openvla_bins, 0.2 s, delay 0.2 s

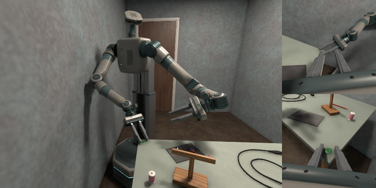R 13 275 825, 44 74 -52, -85 15 -50, 39. L 178 129 774, -90 36 25, -10 -72 69, 39. Camera 503, -1 -96 -27

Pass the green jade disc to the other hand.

128 128 128 128 128 128 41 128 128 128 128 128 128 77
